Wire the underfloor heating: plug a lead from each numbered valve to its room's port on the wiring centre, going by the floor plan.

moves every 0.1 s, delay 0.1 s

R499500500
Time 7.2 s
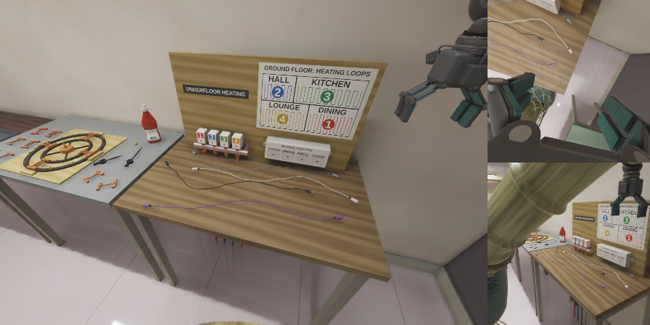C538 R611550362499600501598501479112e658504252 E512537

B500500502
B500500509
B500500518
B500500527
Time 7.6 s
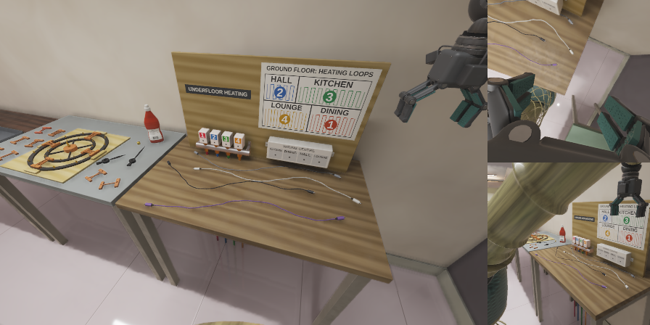C538 R611550362499600501598501479112e658504252 E512537

R498499501 B500500536
R498499501 B500500544
B500500552
R498500501 B500500559
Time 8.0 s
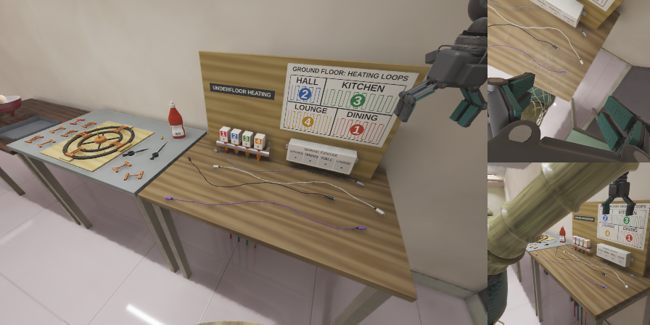C538 R611550362499600501598501479112e658504252 E512537

B500500565
B500500570
B500500574
B500500578
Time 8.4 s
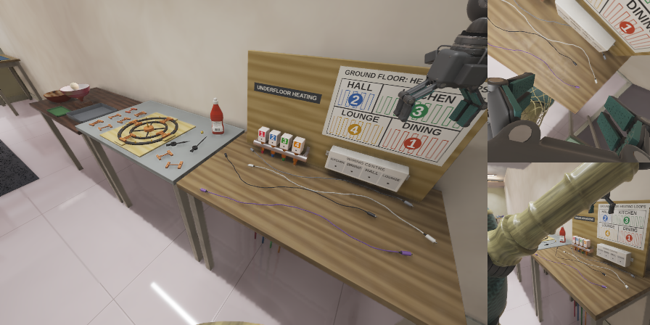C538 R611550362499600501598501479112e658504252 E512537

B500500581
R498500501 B500500582
B500500582
B500500582
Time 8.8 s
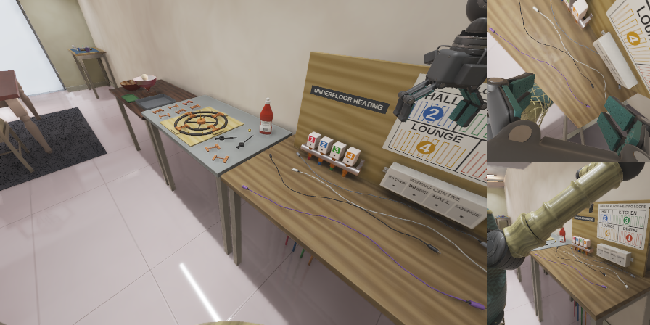C538 R611550362499600501598501479112e658504252 E512537

B500500580
B500500578
B500500574
R499499499 B500500569
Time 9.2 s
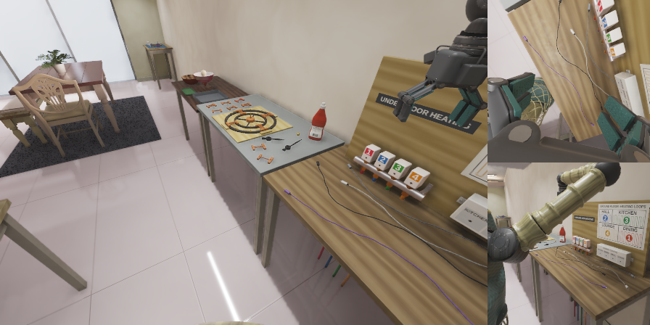C538 R611550362499600501598501479112e658504252 E512537

B500500564
R500499499 B500500558
B500500550
B500500542
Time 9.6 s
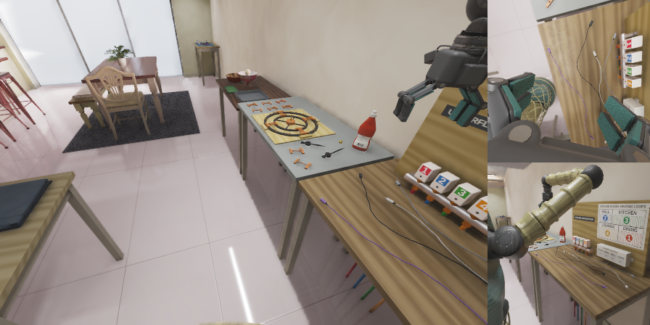C538 R611550362499600501598501479112e659504249 E512537

B500500534
R500500498 B500500526
B500500517
R501499498 B500500508
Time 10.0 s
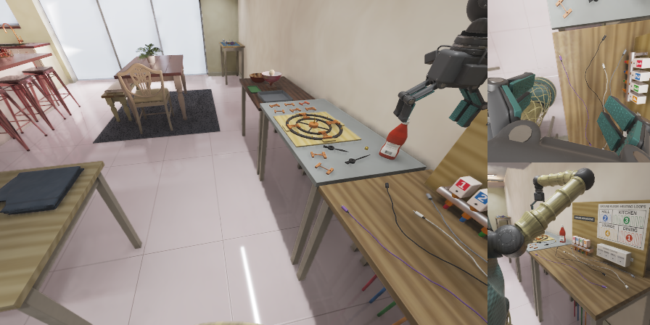C538 R611550362500600501598501479112e658504251 E512537

R501499499 B506500502
B518500499
B532500499
B544500499
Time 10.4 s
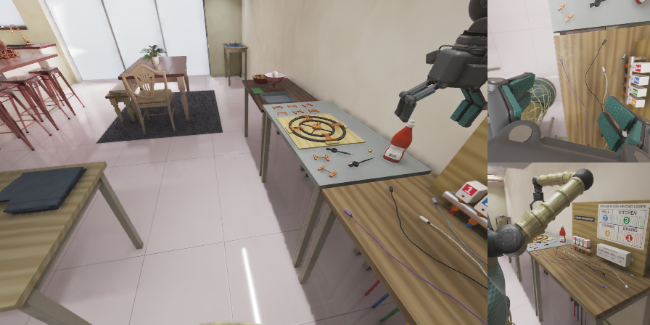C538 R611549362499600501598501479112e659504252 E512537

B553500499
B558500499
B559500500
B556500500
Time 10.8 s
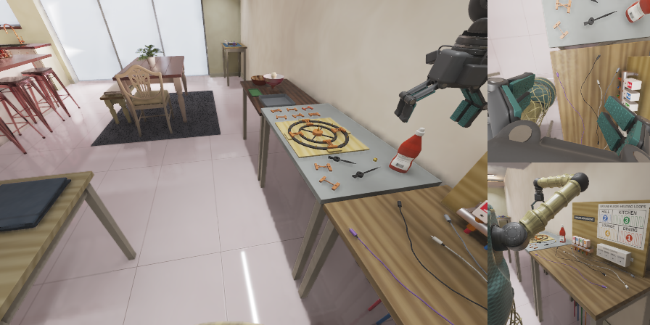C538 R611550362499600501598501479112e658504249 E512537

B550500500
B540500500
B527500500
B513500500
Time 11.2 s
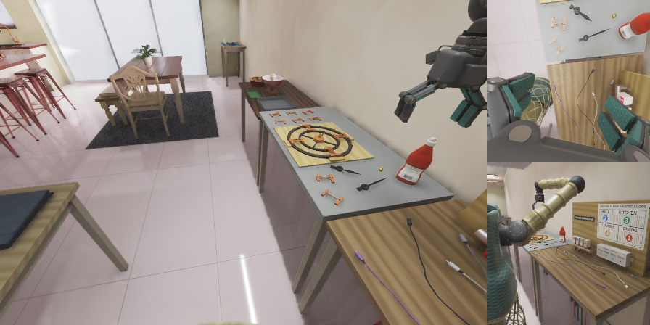C538 R611550362499600500598501479112e658504249 E512537

B503500496
B500500488
B500500478
R501500500 B499500468
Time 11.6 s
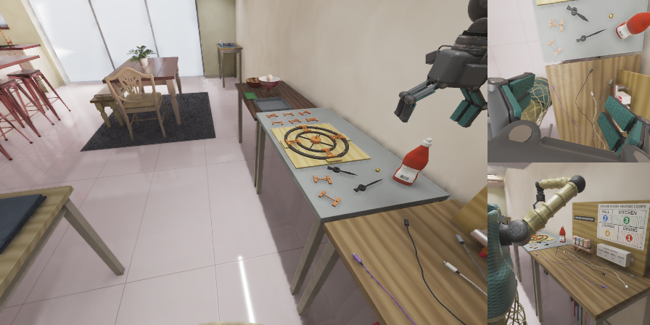C538 R611550362500600501598501479112e659504252 E512537

R502500499 B499500459
B500500450
B500500443
B500500436
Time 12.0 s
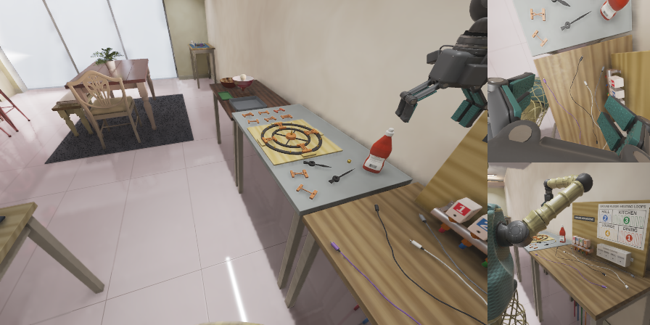C538 R612550362499600501598501479112e659504251 E512537

R500500499 B500500430
B500500426
B500500422
B500500420
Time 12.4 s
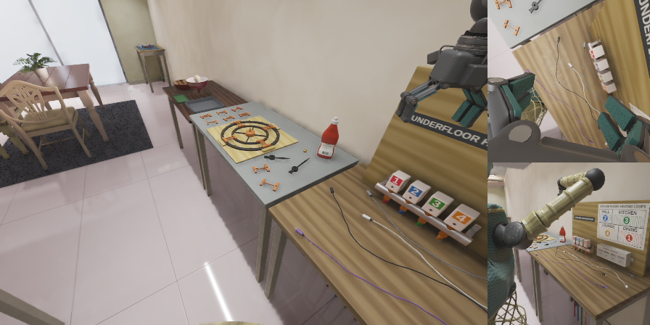C538 R612550361499600501598501479112e658504256 E512537

B500500419
B500500419
B500500420
B500500422
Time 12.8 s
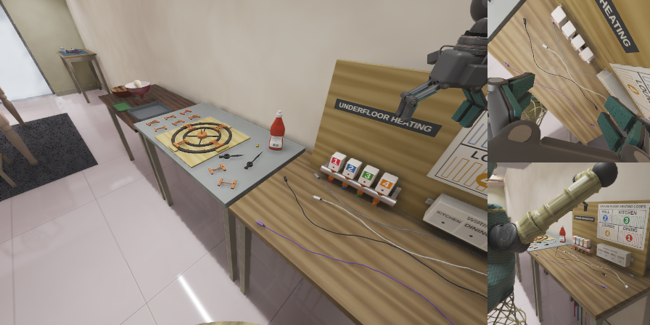C538 R612550361499600501598501479112e658504256 E512537

B500500426
B500500431
B500500437
B500500443
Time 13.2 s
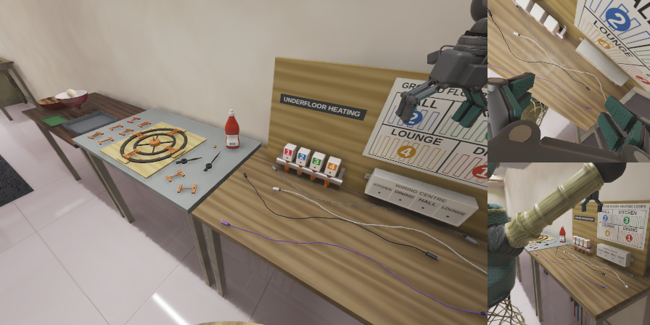C538 R612550361499600501598501479112e658504255 E512537

B500500451
B500500460
R498500501 B500500469
B500500478
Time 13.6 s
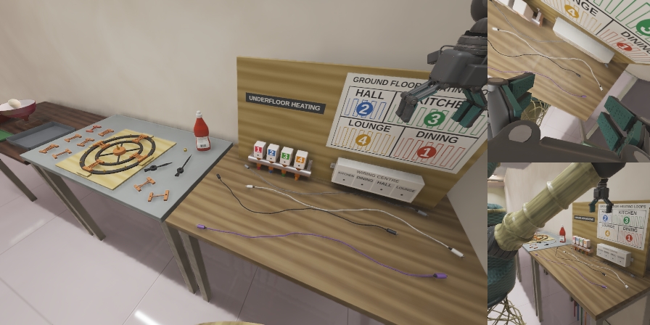C538 R612550362499600501598501479112e659504251 E512537

R498500501 B500500487
R498499502
hold
hold
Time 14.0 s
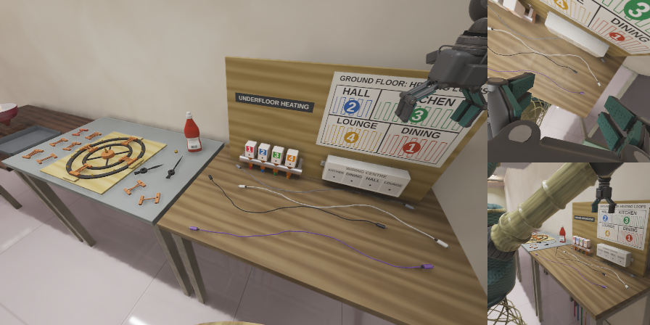C538 R611550362499600501598501479112e658504252 E512537

R499500499
hold
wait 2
E493503
E470515
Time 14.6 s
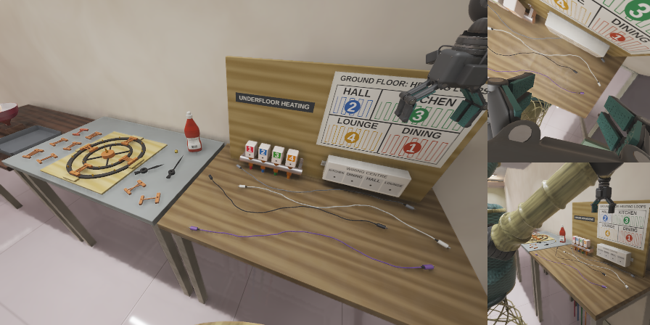C538 R611550362499600501598501479112e658504252 E512537

E440529
E417541
E414542
E434532
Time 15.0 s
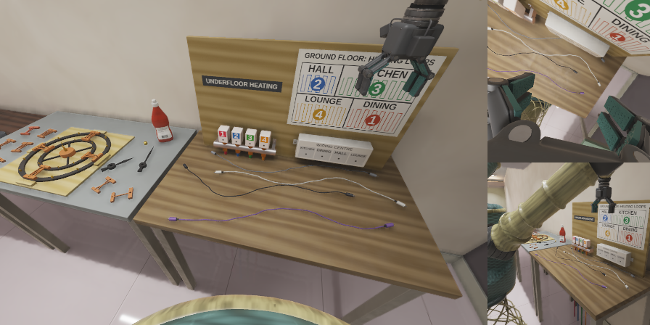C544 R584548382499600501600501499112e651502283 E501543

hold
hold
hold
hold
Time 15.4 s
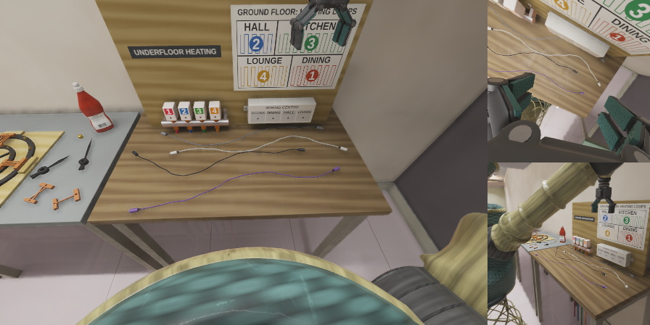C550 R548546399499600500598501521112e636500317 E488549

hold
hold
R498500499500500500460
R489503495500500500460
R478507489500499500460
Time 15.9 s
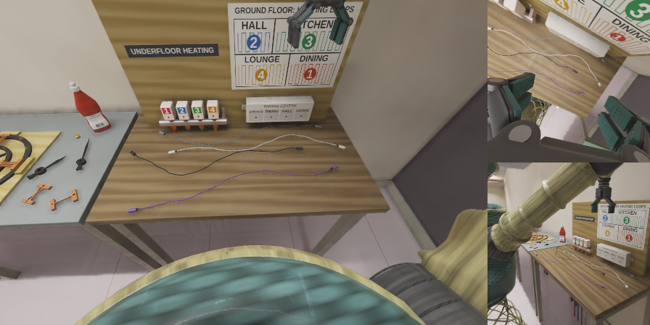C550 R547546399499600500598501521109e636500318 E488549

R464512482500498500460e487492507
R453516477500497500474e481490510
R447519474500495500500e476488513
R444521474500494500500e472488515
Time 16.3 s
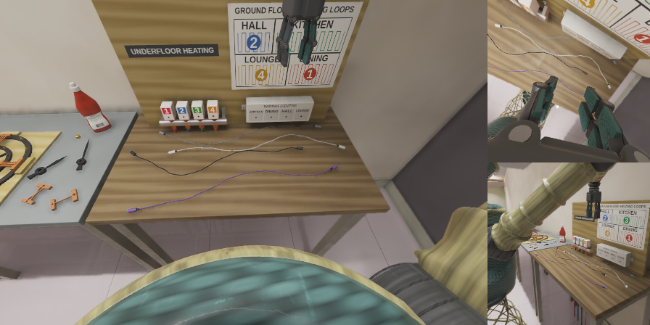C550 R527553389500600501597500526050e627495322 E488549

R444522474500492500500e469488517
R444522475500491501500e466490518
R445522476500490501500e464491519
R445523477499489501500e461492521
